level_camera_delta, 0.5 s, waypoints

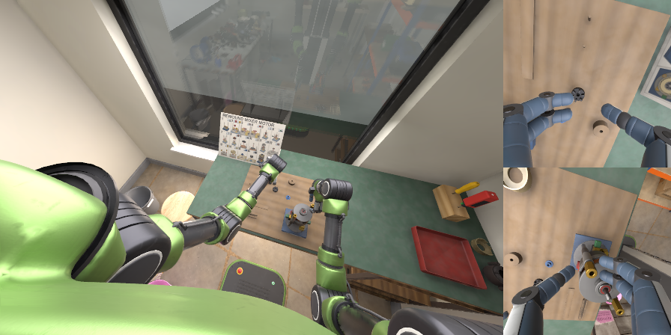R 284 739 303, 0 99 -12, 2 -12 -99, 34, tips 0 -26 145, 12 26 146, -12 25 146. L 121 838 505, 0 100 -3, 17 3 98, 35, tips 0 27 130, 12 -26 131, -12 -26 131. Base. Camera 947, 0 82 57, 100 0 0

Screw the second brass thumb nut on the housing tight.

R501496492502433500500t500501500i500500500m500500500 L500500500500500500499t500500500i500500500m500500500 B500500500
